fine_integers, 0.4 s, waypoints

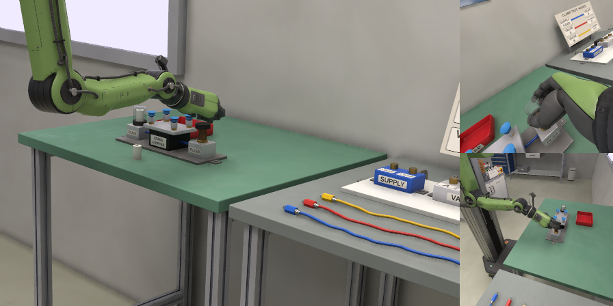R 577 -174 961, 63 53 -57, 64 -77 1, 30, tips 15 23 124, 24 67 126, 6 69 125, -10 40 59. Base. Camera -865 -1447 1354, 75 61 -25, 64 -77 4
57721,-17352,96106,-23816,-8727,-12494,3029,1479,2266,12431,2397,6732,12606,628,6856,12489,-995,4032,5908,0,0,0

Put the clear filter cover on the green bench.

57723,-17313,98317,-23806,-8728,-12511,1568,1667,3468,12230,2299,6048,12460,613,6556,12358,-995,4130,5705,3,0,0
